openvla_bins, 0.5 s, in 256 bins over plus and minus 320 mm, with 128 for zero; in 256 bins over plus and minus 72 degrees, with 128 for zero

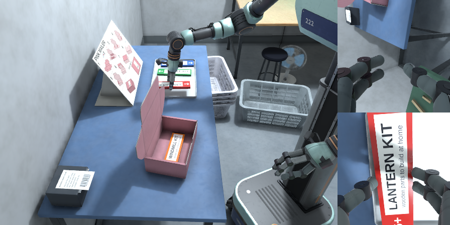R 11 -146 1430, -8 76 65, 1 -65 76, 47, tips 0 -31 145, 12 33 146, -12 34 146. L 338 179 844, -75 53 40, 66 55 51, 28, tips 0 23 146, 12 -22 147, -12 -22 147. Base. Camera 877, -2 -76 -65

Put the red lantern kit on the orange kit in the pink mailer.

141 144 87 127 87 93 66 128 128 128 128 128 128 128 128 128 128 128 128 128 128 128 56 128 128 128 128 128 128 128 128 128 128 128 128
